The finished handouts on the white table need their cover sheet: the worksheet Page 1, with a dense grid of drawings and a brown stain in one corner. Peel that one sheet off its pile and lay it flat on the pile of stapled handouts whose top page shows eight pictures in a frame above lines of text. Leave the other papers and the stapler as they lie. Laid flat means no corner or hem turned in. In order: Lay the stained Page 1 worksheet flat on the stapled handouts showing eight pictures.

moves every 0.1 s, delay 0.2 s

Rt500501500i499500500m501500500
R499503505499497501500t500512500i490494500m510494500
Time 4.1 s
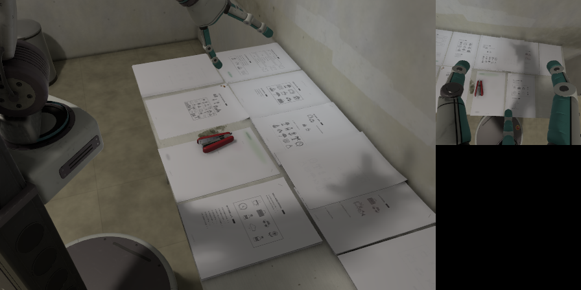C543 R511584420566573520502525403119t500431623i559534623m441534623e425516394

R497509512496493501500
R495515521494488502500t500511499i491495499m509495499
R493521529492484503500t500507499i497498499m503498499
R489525535490480502500t500505500i497498500m503498500
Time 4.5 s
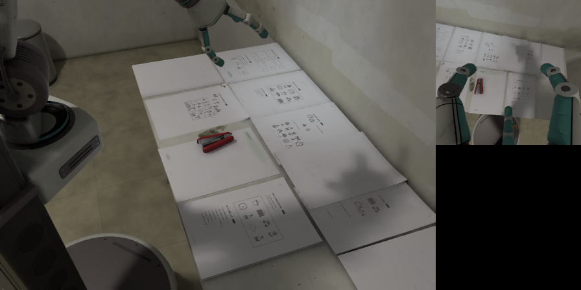C543 R510586423564574522508522403102t500442624i550529624m450529624e426516394

R486527539489477502500t500498501i497498501m503498501
R484528540489477502500t500499501i491495501m509495501
R482528539490477501500t500501500i498499500m502499500
R480529539490476501500t500500499
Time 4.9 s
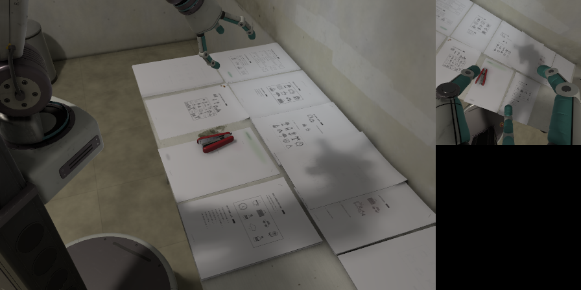C543 R505597438553580528537507408094t500446624i546527624m454527624e432518399

R478529538490476501500t500505500i496498500m504498500
R477529536491477501500t500500499i501500500m499500500
R475529535491477501500t500504500i496497500m504497500
R474530534491477501500t500499500i503502500m497502500
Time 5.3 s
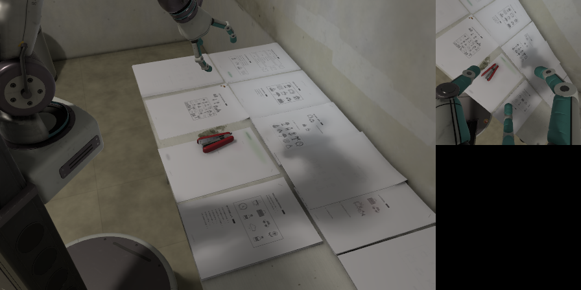C543 R496610454542585532567495426087t500448623i542524624m458524624e438522408

R473531532491477501500t500500501
R472532530491477501500t500499500
R472532529491477501500
R471533527491478502500
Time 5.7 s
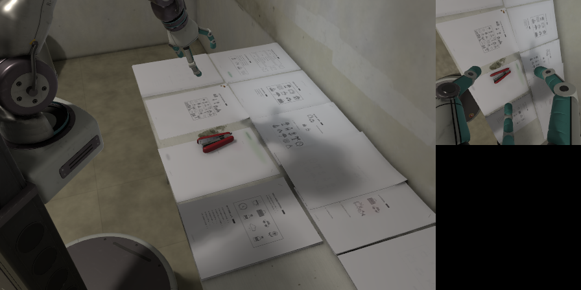C543 R485624467530590532588487455089t500448624i544525624m456525624e442528420

R471534525491479502500
R472535523490479502500
R472537521490480503500
R472539519490481503500
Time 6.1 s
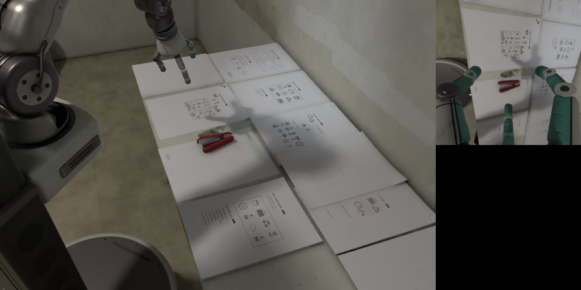C543 R473639478518595526598485488090t500448623i545526624m455526624e444537433

R474540517489482504500
R476541515489484504500
R479543512490486504500
R483542509491488504500
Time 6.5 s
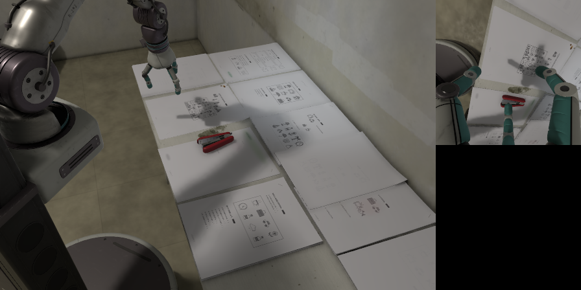C543 R461656486507599513598491518090t500448623i545526624m455526624e443551446

R489539506493492503500
R494532503496495502500
R497524501498498501500
R499514500
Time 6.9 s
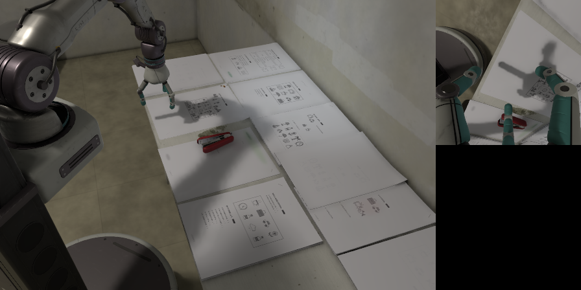C543 R454674489500600501594499534090t500448623i545526624m455526624e441570456

R500505499500500500500
hold
hold
hold
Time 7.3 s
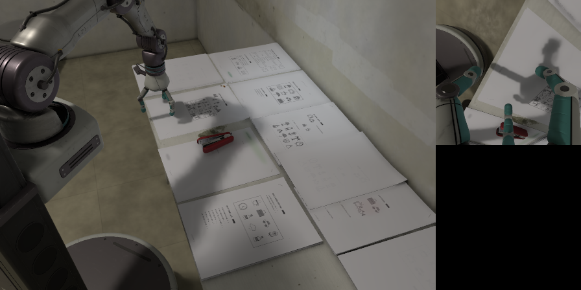C543 R454680489500600499594500535090t500448623i545526624m455526624e441577457

hold
R501499499
R501498499
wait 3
R500504498
R500511497
